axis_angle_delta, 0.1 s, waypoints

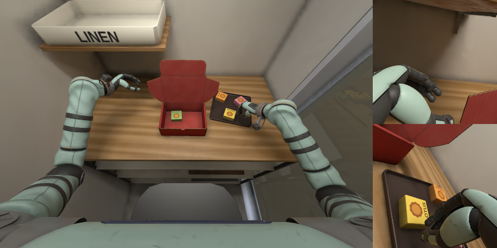R 493 -269 883, 17 3 -99, 89 42 17, 6, tips 13 30 105, 18 49 106, 4 49 105. L 570 217 1000, 21 -79 -57, -97 -25 0, 32, tips 13 -17 104, 18 -61 105, 3 -61 105. Base. Head 0 52. Camera 114 0 1389, 54 0 -84, 0 -100 0

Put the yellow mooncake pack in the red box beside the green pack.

right position: 0.4 0.4 0.2; rotation: -0.38 -0.07 0.92 5.3; gripper: 1.2; thumb: 0.0 -0.4 0.0; index: 0.0 0.3 0.0; middle: 0.0 0.4 0.0
left position: 0.0 0.0 0.0; rotation: 0.05 0.56 -0.83 0.4; gripper: 3.2; thumb: 0.0 0.2 0.0; index: 0.0 0.0 0.0; middle: 0.0 -0.1 0.0
base: 0.0 0.0 0.0
head: 0.4 -0.1
